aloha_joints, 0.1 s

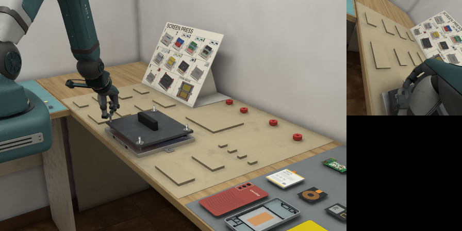R joints -38 42 124 -24 0, 439 320 56, 2 1 -100, 78 63 2, 9, tips 17 29 107, 18 62 108, 6 44 67. Torso joints 689. Base. Camera -68 -924 568, 48 80 -36, 85 -53 -3
[-0.671, 0.736, 2.159, -0.422, -0.007, 0.09, 0.017, 0.029, 0.107, 0.018, 0.062, 0.108, 0.006, 0.044, 0.067, 0.689, 0.000, 0.000, 0.000]

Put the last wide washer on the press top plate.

[-0.673, 0.741, 2.155, -0.422, -0.006, 0.06, 0.017, 0.031, 0.106, 0.018, 0.058, 0.106, 0.006, 0.044, 0.068, 0.689, 0.000, 0.000, 0.000]
